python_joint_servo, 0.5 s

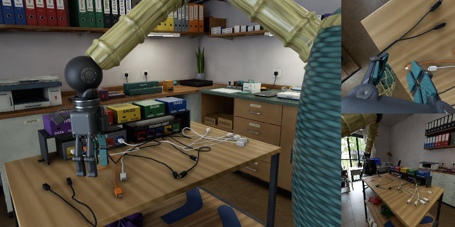R joints 132 0 47 101 -44 -52 44, 646 157 124, 0 0 -100, 40 -92 0, 58. Torso joints 608. Base. Camera 132 565 398, 54 -81 -23, -84 -55 -2
arm.servo_j([2.302, -0.002, 0.828, 1.766, -0.776, -0.902, 0.767])
arm.gripper.move(0.058)
torso.move(0.608)
base.move(0.000, 0.000, 0.000)

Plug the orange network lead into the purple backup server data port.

arm.servo_j([2.192, 0.121, 0.912, 1.801, -0.976, -0.977, 0.091])
